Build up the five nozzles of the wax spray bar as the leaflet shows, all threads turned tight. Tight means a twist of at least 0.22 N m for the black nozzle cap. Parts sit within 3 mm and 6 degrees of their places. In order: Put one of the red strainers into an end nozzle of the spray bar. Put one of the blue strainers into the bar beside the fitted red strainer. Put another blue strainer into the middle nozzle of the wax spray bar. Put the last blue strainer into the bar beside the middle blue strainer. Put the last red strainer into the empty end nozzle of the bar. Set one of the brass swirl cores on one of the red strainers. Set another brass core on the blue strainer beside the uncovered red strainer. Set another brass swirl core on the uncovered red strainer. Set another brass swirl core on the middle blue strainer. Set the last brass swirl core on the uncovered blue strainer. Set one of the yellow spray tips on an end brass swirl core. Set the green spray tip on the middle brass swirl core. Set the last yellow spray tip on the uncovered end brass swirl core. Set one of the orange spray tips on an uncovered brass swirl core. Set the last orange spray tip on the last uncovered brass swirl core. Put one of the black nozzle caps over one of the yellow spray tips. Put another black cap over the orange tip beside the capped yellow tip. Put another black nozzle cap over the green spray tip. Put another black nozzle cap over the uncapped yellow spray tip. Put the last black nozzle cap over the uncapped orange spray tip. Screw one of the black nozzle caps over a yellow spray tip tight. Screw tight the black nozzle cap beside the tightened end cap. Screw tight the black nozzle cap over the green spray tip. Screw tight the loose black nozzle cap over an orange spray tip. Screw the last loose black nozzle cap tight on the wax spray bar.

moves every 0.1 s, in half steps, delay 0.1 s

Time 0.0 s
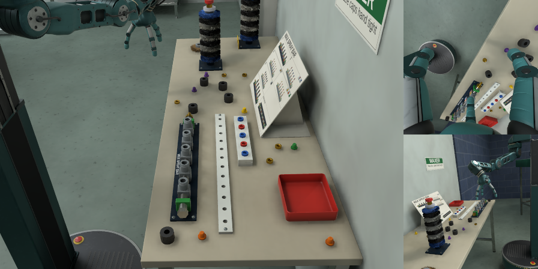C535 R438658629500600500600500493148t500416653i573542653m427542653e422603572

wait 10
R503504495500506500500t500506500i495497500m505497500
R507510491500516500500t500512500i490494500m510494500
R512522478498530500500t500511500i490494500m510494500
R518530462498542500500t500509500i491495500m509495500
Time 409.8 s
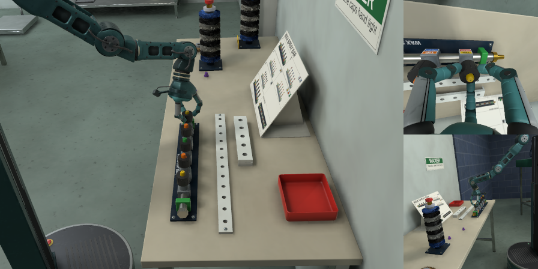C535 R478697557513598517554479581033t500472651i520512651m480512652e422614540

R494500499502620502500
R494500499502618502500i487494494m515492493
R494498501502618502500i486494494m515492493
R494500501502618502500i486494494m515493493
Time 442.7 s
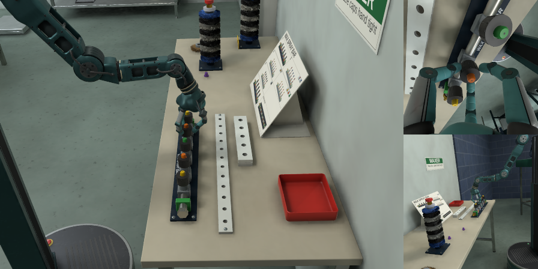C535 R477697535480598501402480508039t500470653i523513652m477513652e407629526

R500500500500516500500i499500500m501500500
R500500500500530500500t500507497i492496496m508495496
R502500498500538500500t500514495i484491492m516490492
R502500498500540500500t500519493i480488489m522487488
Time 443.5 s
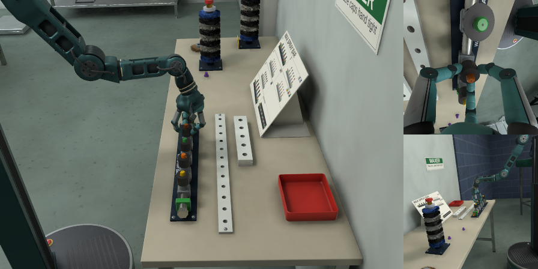C535 R477698536482598509412479543032t500472652i520511651m480512652e408628527

hold
hold
hold
hold
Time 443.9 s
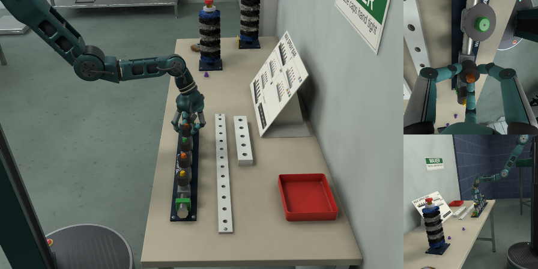C535 R477698536482598508410480538032t500472652i520511651m480512652e408628527

R500498498500512502500
R502498498500522502500
R502498498500526502500
R500496498498526500500
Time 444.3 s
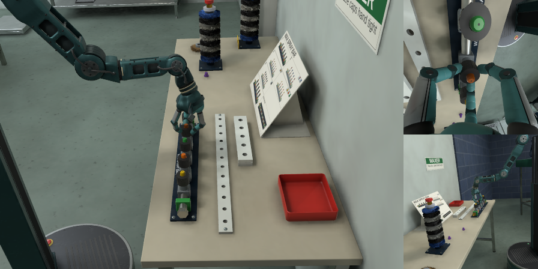C535 R477698536482598510414479546032t500473652i520511651m480512652e408628527

R500498498500518500500
R502498498
hold
hold
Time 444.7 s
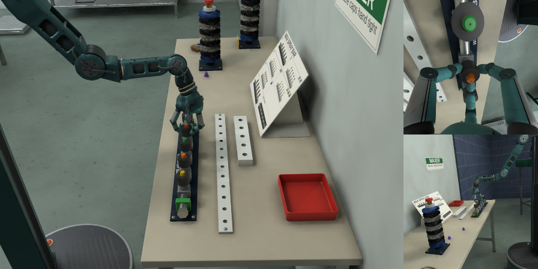C535 R477698536483598512418479554032t500473652i520511651m480512652e408628527

R500498498498508500500t500508497i490494496m511493495
R500498498498510500500t500501500i499500500m501500500
R500498498500508502500t500499500i501500500m499500500
Rt500498500i501501500m499501500
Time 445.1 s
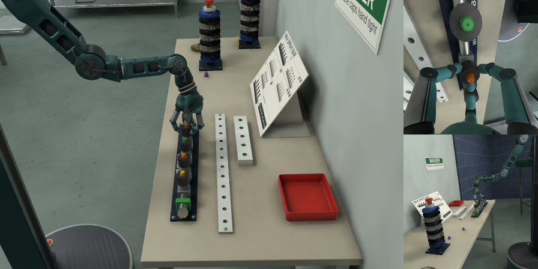C535 R477697535483598512420480556035t500472652i521512652m478513653e408628527

Rt500498499i501501499m499501499
R500496500t500497500i502501500m499501499
R500484500500498500500t500491500i509505500m491505499
R500464500500494500500t500490501i511507501m488507500
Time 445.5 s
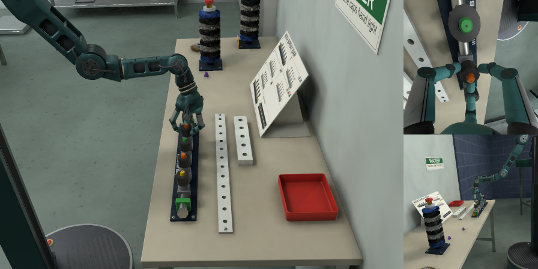C535 R477697535483598512421479557040t500469652i522513652m476514652e409627527

R498434500500494500500t500494500m491505500
R492408499t500498500i506503500
R469400497
R444412493
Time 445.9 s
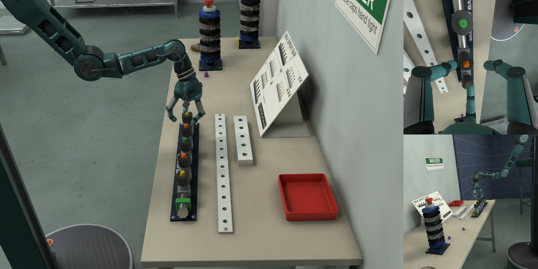C535 R476682535483598512419479555061t500461652i533519652m466520652e407628527

R429438490
R431462489
R446482493
R467492496
